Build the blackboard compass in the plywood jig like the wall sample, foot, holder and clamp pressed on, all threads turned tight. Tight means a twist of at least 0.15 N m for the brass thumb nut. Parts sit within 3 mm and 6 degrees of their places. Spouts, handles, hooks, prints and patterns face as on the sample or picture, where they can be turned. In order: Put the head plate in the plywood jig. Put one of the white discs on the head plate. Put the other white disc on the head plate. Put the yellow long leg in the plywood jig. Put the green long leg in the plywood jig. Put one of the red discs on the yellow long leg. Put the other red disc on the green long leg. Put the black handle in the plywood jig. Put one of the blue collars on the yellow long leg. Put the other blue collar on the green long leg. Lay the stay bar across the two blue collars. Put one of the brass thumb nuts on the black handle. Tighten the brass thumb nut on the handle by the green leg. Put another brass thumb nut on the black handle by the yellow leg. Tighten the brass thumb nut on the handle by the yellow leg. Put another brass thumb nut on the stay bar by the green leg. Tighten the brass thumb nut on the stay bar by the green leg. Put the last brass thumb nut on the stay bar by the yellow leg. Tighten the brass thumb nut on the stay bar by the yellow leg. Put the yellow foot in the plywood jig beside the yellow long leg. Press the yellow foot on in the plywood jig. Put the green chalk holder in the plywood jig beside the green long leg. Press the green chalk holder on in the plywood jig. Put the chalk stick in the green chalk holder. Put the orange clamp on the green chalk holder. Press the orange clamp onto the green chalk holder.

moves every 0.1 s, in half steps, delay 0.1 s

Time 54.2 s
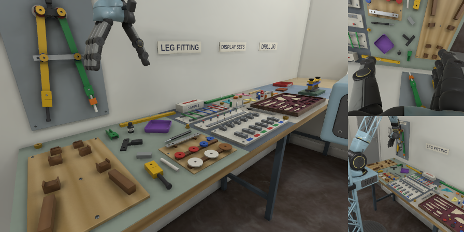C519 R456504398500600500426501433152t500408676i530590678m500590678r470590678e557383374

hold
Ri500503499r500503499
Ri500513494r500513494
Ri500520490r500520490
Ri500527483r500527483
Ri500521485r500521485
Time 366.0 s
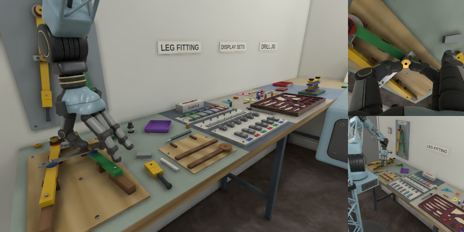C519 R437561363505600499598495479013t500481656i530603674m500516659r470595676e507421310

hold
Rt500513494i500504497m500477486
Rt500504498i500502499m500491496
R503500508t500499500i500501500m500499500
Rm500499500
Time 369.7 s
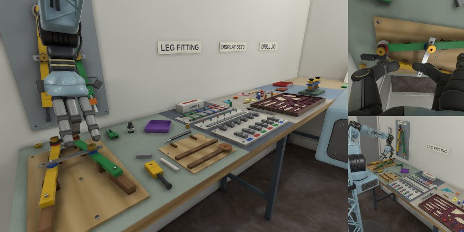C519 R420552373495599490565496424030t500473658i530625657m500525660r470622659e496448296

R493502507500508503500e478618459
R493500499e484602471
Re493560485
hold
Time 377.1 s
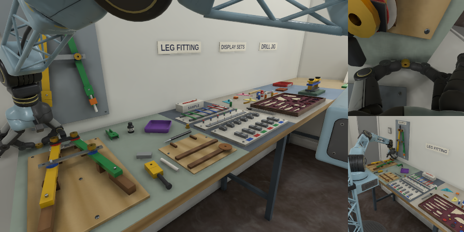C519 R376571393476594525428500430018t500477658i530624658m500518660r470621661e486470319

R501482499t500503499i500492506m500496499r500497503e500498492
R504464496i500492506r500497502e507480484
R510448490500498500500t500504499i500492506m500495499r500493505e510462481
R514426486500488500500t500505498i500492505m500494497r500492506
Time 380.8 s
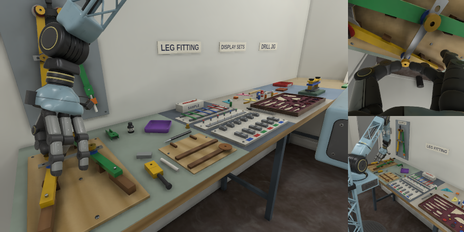C519 R418558350482593469585499448016t500478658i530595676m500517660r470595676e519419370

Re499508510
hold
hold
hold
R501502499500520500500t500508496i500501500m500487493r500501499e507492501
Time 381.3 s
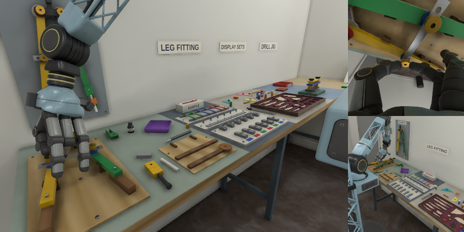C519 R418558350482593469585499448016t500478658i530595676m500517660r470595676e519420371

R501502499500542500500t500510496m500485492e514484500
R503502497500552500500e514476489
R503502497500554500500t500510495i500499500r500499500
R503502497500554500500
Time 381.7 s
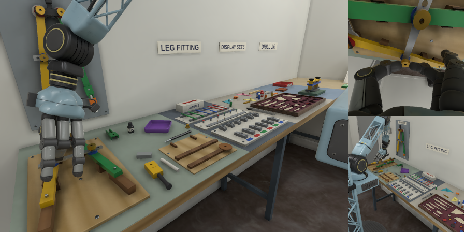C519 R418558350474593475567499426016t500479658i530596676m500518660r470596676e522415368

R503502497500550500500
R501502499499532499500
hold
hold
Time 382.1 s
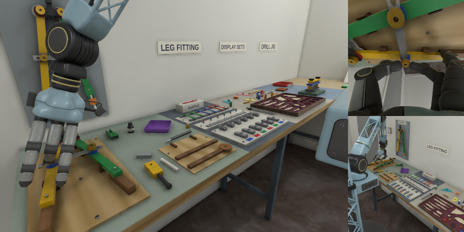C519 R418558349468593483545499410016t500479658i530595676m500518660r470594676e521412361

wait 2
R500504500t500505498m500492496
R499506501t500501500m500499500
Rt500499500m500501500
R497506500503500497500
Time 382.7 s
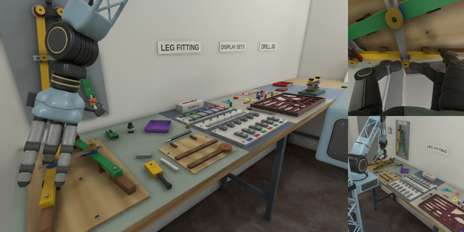C519 R418558349468593483544498410016t500479658i530595676m500518660r470594676e521412361

R496504499508500480500t500498500m500501501e475510459
R493502496515498464500t500498500i500502499m500502501r500502499
R493500496521496453500t500494500i500505498m500506501r500506498
R496496496522494454500t500496500i500515492m500506500r500517491
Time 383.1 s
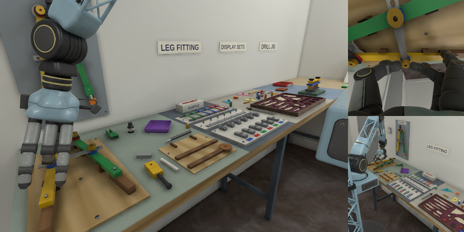C519 R418559349480597487544497410019t500477658i530595676m500520660r470594676e517414354

R497494497515490470500t500497500i500517490r500520489
R500494500507484487500t500500499i500516490m500501500r500519488
R500494503503460497500i500513491m500499500r500513490
R500494500501434499500i500510493r500508493
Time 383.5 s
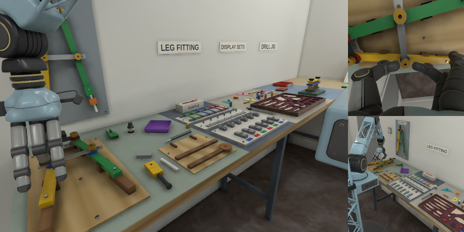C519 R418558349502600497552496415028t500474657i530615665m500525661r470619662e509420345

R499498499500420500500t500500501i500508494
R500500500500418500500
R500504503501420501500r500505496
R500508500500424500500
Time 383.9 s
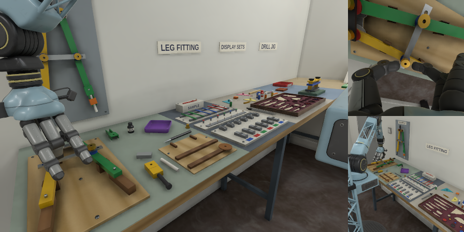C519 R417558349503600498590496456027t500474658i530624658m500524660r470620661e510422352

R500506500500452500500
R500502500500482500500
hold
hold
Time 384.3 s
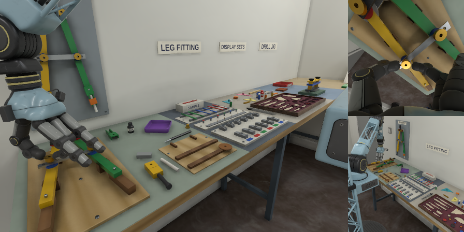C519 R417559349504600500599496483027t500474658i530624658m500524660r470624657e509424355

hold
hold
R500498500500502500500t500502500m500498500
R500498500500504500500t500505500m500495500
R500498500500506500500m500495500
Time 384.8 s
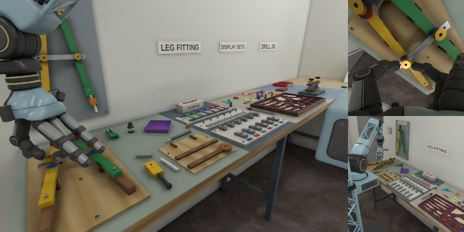C519 R417559349504600500598496482025t500474658i530624658m500523660r470625657e509423354

R500500500500510500500t500504500m500495500
R500500500500518500500t500503500m500499500
R500500500500530500500t500500499m500497498r500499500
R501500501500558500500t500501498i500498502m500494497r500497502
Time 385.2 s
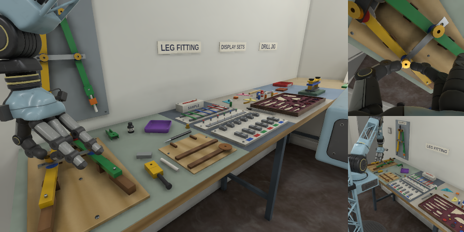C519 R417559349504600499596496473019t500478659i530624658m500520661r470624657e509423354

R501502501500584500500t500502498i500496503m500493497r500494505
R500502500500598500500i500496503m500494498
R500502500500602500500i500497502m500496499r500495504
R500502500500602500500i500494504r500495504
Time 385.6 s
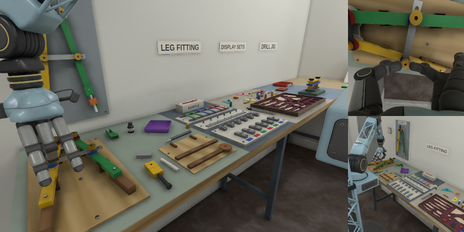C519 R417559349503600498564497423016t500478657i530620661m500517659r470619662e509422349

R500502500500602500500i500494504r500496503
R500502500500602500500r500497502
R500502500500602500500e497494452
R500502500500602500500
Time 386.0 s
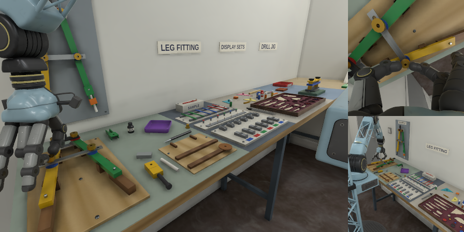C519 R417559349500600497496497400016t500478657i530614665m500517659r470614665e509420341

R501502501500602500500
R501502501500602500500
R501502501500602500500e495502445
R500504500500602500500t500503499m500496499
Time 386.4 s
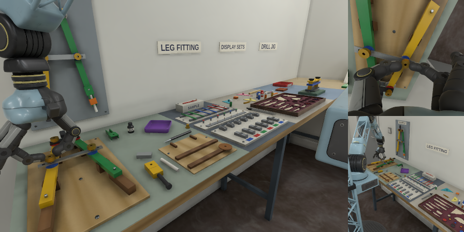C519 R417559349497600498424496435015t500478657i530614665m500517659r470614665e508419329

R501504501500600500500
R501504501500598500500
R501504501501596499500e491514444
R501504501501596499500
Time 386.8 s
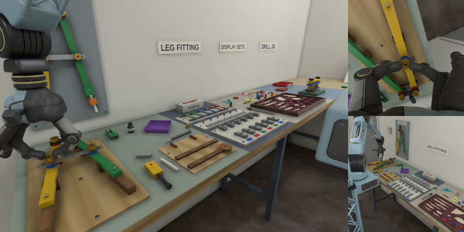C519 R417559349496600500400496492015t500479657i530614665m500517659r470614665e507420321

R501504501500598500500
R503504500500598500500e492522448
R503504500500598500500
R501504499500596500500
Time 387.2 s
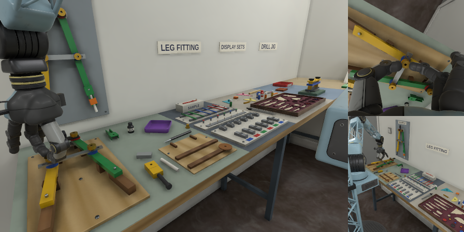C519 R417559350497600502418496558015t500479657i530614665m500517659r470614665e506423310

R501504499499596499500e489530451
R501504499499596499500
R501504499501594499500
R501504499501582499500
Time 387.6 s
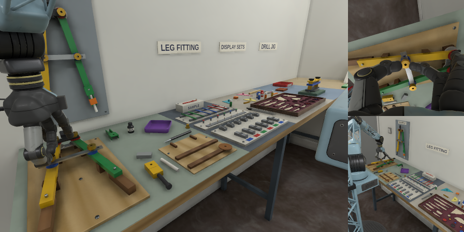C519 R417559350499600503474497597015t500479657i530614665m500517660r470614665e504428300

R501504499500548500500
R501504499500518500500
hold
hold
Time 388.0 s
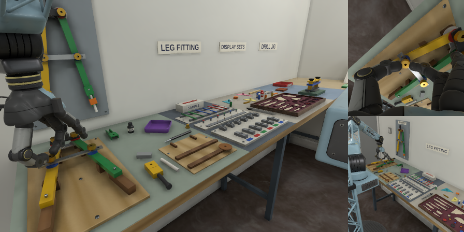C519 R417559350500600504505496600015t500479657i530614665m500517660r470614665e503431296

hold
R501504499500496500500t500501499m500497499
R501504499500492500500t500501500m500499500
R501504499499488499500t500499500m500501500
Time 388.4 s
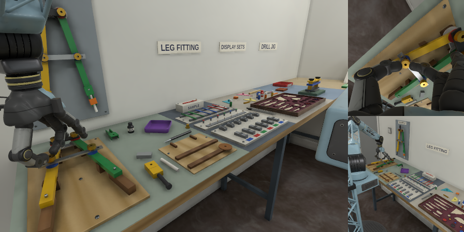C519 R417559350500600504503496600015t500479657i530614665m500517660r470614665e503431296

R501502499499480499500
R500498500500452500500t500498500m500501500e503488514
R500494500500424500500t500498500m500502500
R500492500500408500500t500496500m500504500
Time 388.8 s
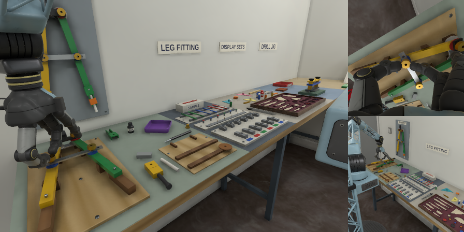C519 R417558349499600504472496596018t500477657i530614665m500519659r470614665e504429299

R500490500500404500500
R501492501500404500500i500505497m500503500r500505497
R500494500500404500500i500508495r500508494e508476544
R500498500500404500500t500499501i500508494r500507494
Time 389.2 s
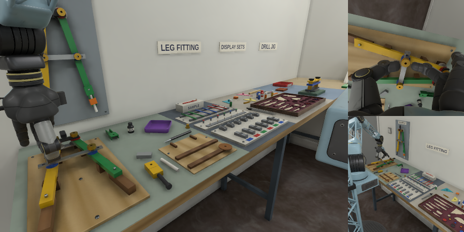C519 R417557349497600502423496563025t500475657i530617663m500523659r470617663e506424307

R501500499500404500500i500505496m500501501r500505495
R501500501500402500500i500503497r500504497
R501500501500402500500e506488551
R500498500500402500500i500501499r500501499
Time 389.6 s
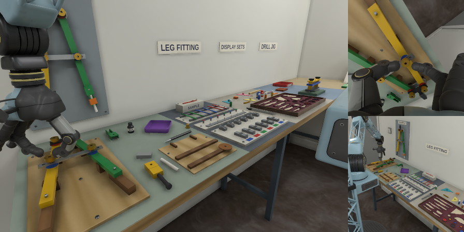C519 R417557349496600501400496498027t500474658i530623659m500524660r470625657e507420316

R501500499499402499500i500504496
R500498500499402499500r500501499e503496551
R501500501500400500500r500503497
R500500500500398500500i500503497r500505496
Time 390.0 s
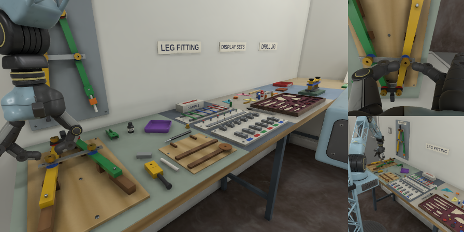C519 R417557349498600498425497434027t500474658i530622660m500524660r470622660e508418327

R500500500500398500500
R499498501499398501500i500503497r500502498e502504547
R500498500499398501500
R500500500500396500500
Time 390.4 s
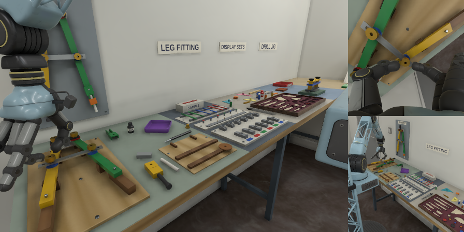C519 R417557349499600497489497401027t500474658i530621660m500524660r470625657e509418337

R501502501500396500500i500503497
R501502499500396500500
R500504500500398500500e499512538
R500508500500398500500i500503497
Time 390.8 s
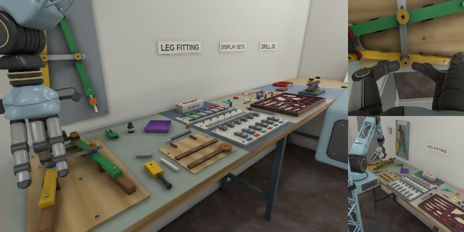C519 R417557349502600498560497420027t500474658i530620661m500524660r470625657e510420347

R500510500500396500500
R501510501500400500500i500503497
R501506501500434500500i500503497e499510518
R501504499500474500500i500503497
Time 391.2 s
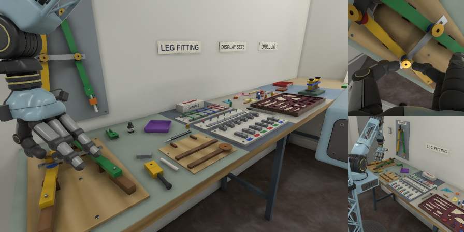C519 R417559349503600500598497478027t500474658i530618663m500524660r470625657e510423355

Ri500503497
Ri500504496
R500498503
Ri500506495
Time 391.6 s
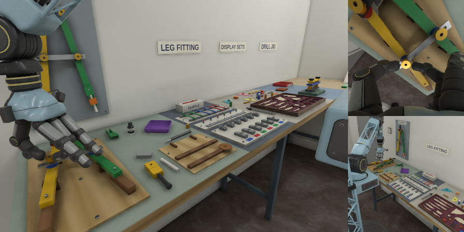C519 R417559349503600500599497483027t500474658i530615665m500524660r470625657e509424355

hold
hold
R501498501i500505496
Ri500505496
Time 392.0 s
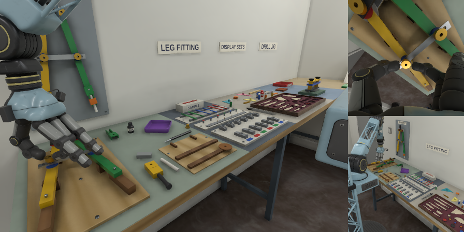C519 R417559349503600500598497483027t500474658i530618663m500524660r470625657e509424355

Ri500505496
Ri500504496
Rt500503500m500496500
R500500500500502500500t500505500m500495500
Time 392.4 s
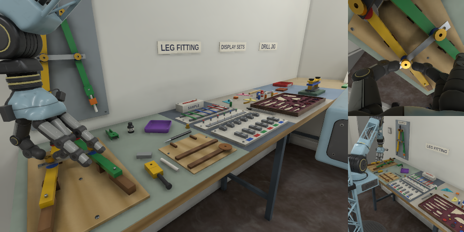C519 R417559349503600500598497483027t500474658i530623658m500524660r470625657e510423355

R500500500500504500500t500505500m500495500
R500500500500508500500t500504500m500495500
R500500500500514500500t500503500m500499500
R500500500500520500500t500500499i500499501m500496498r500499501
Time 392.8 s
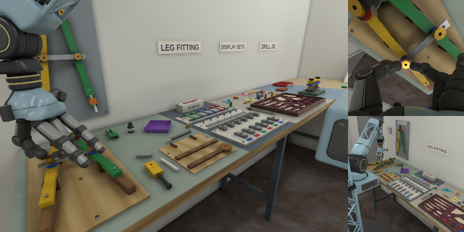C519 R417559349503600500598497479018t500478658i530624657m500519661r470625657e510423355

R500500500500540500500t500501498i500495504m500495497r500495504
R500500500500570500500t500502498i500494505m500493497r500494505
R500500500500592500500i500494505r500493505
R500500500500600500500i500495504r500494505
